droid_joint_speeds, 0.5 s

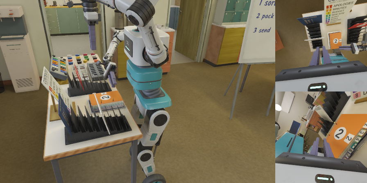R joints 26 78 -72 133 -42 29 -33, 229 -65 937, -3 94 -34, 38 -30 -87, 18. L joints 150 31 -111 94 -40 101 -118, 361 146 1267, 0 1 -100, 6 -100 -1, 14. Torso joints 398. Base. Camera 425 1107 1540, -26 -83 -49, -96 29 3

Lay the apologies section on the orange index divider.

[0.93, -0.62, -0.18, -0.15, -0.86, 0.47, 1.02, 0.86, 0.00, 0.00, 0.00, 0.00, 0.00, 0.00, 0.00, 0.89, 0.001, 0.000, 0.000, 0.000]
